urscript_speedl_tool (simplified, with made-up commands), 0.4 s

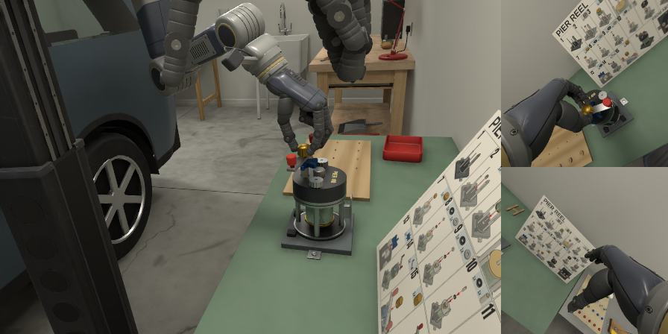R 1 41 257, 0 100 0, 100 0 -8, 96, tips 15 -12 123, 21 106 124, 4 106 125, -13 107 122, -28 104 102. L 76 252 626, 0 100 0, -93 0 38, 16, tips 15 -31 124, 24 -62 125, 6 -62 125, -10 -42 56, -22 -41 51. Base. Camera 1288, -3 42 91, 100 8 0

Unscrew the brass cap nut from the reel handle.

right: speedl(in_tool([0.000, 0.001, 0.000, 0.00, 0.00, 0.00]), a=5)
right: rq_move(0)
right: set_thumb([0.000, 0.000, 0.000])
right: set_index([0.000, 0.000, 0.000])
right: set_middle([0.000, 0.000, 0.000])
right: set_ring([0.000, 0.000, 0.000])
right: set_little([0.000, 0.000, 0.000])
left: speedl(in_tool([-0.001, -0.002, 0.000, 0.01, 0.01, -1.83]), a=5)
left: rq_move(251)
left: set_thumb([0.000, 0.000, 0.000])
left: set_index([0.000, 0.000, 0.000])
left: set_middle([0.000, 0.000, 0.000])
left: set_ring([-0.002, -0.003, -0.003])
left: set_little([0.000, 0.000, 0.000])
set_base([0.000, 0.000, 0.000])
